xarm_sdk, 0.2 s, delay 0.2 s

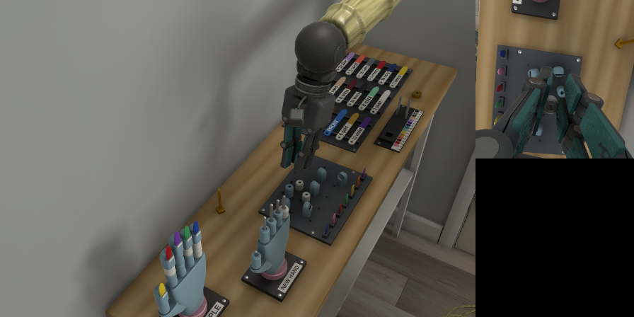R 556 223 135, -2 21 -98, 100 8 0, 16. Camera 106 794 791, 55 -50 -67, -70 -72 -3
arm.set_servo_cartesian([555.6, 223.4, 135.5, -179.7, -12.1, 94.3])
arm.set_gripper_position(124)

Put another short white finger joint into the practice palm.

arm.set_servo_cartesian([516.6, 294.8, 187.0, -179.5, -12.6, 98.9])
arm.set_gripper_position(0)
